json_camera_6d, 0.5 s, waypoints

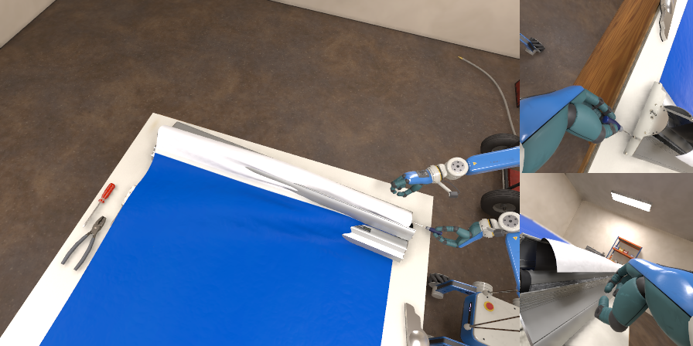R 495 78 1255, -57 62 54, -82 -36 -45, 2, tips 18 34 106, 18 60 108, 7 43 74. L 648 211 1238, -91 -29 29, 11 -85 -51, 3, tips 18 -38 124, 25 -60 125, 6 -54 124. Base. Camera 1161, 4 -52 -85
{"right": {"position": [0.495, 0.078, 1.255], "rotation": [0.081, 0.700, -0.709, -0.818, -0.360, -0.449], "gripper": 0.002, "thumb": [0.018, 0.034, 0.106], "index": [0.018, 0.060, 0.108], "middle": [0.007, 0.043, 0.074]}, "left": {"position": [0.648, 0.211, 1.238], "rotation": [-0.396, 0.436, -0.809, 0.106, -0.853, -0.511], "gripper": 0.003, "thumb": [0.018, -0.038, 0.124], "index": [0.025, -0.060, 0.125], "middle": [0.006, -0.054, 0.124]}, "base": [0.000, 0.000, 0.000]}

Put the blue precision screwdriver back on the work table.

{"right": {"position": [0.495, 0.078, 1.256], "rotation": [0.081, 0.700, -0.710, -0.818, -0.360, -0.448], "gripper": 0.002, "thumb": [0.018, 0.034, 0.106], "index": [0.018, 0.060, 0.108], "middle": [0.006, 0.043, 0.074]}, "left": {"position": [0.646, 0.210, 1.239], "rotation": [-0.391, 0.398, -0.830, 0.125, -0.871, -0.476], "gripper": 0.000, "thumb": [0.014, -0.055, 0.117], "index": [0.021, -0.044, 0.119], "middle": [0.006, -0.052, 0.123]}, "base": [0.000, 0.000, 0.000]}
